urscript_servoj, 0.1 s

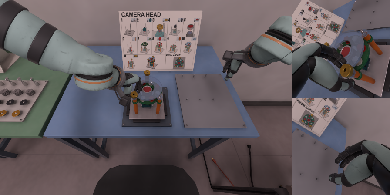R joints 124 90 -113 132 -136 82 -112, 448 -286 203, 0 0 -100, 94 -35 0, 23, tips 13 22 105, 20 57 105, 5 57 105. L joints 135 51 -124 133 -136 40 -94, 397 48 151, -2 1 -100, -83 56 2, 34, tips 13 -16 104, 20 -63 105, 6 -62 106. Torso joints 250. Base. Head 0 48. Camera 132 1 508, 58 0 -82, 0 -100 0
servoj([2.1645, 1.5779, -1.9709, 2.3107, -2.3672, 1.4348, -1.9599]) # right
rq_move(183) # right
set_thumb([0.013, 0.022, 0.105]) # right
set_index([0.020, 0.057, 0.105]) # right
set_middle([0.005, 0.057, 0.105]) # right
servoj([2.3619, 0.8822, -2.1659, 2.3201, -2.3750, 0.6960, -1.6352]) # left
rq_move(148) # left
set_thumb([0.013, -0.016, 0.104]) # left
set_index([0.020, -0.063, 0.105]) # left
set_middle([0.006, -0.062, 0.106]) # left
set_torso([0.250])
set_base([0.000, 0.000, 0.0000])
set_head([-0.0013, 0.8386])

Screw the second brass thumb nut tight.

servoj([2.1647, 1.5788, -1.9712, 2.3113, -2.3679, 1.4348, -1.9602]) # right
set_index([0.020, 0.058, 0.105]) # right
set_middle([0.005, 0.058, 0.105]) # right
servoj([2.3753, 0.7538, -2.0831, 2.3185, -2.3434, 1.0784, -1.3440]) # left
set_base([0.000, 0.000, 0.0002])
set_head([-0.0019, 0.8373])
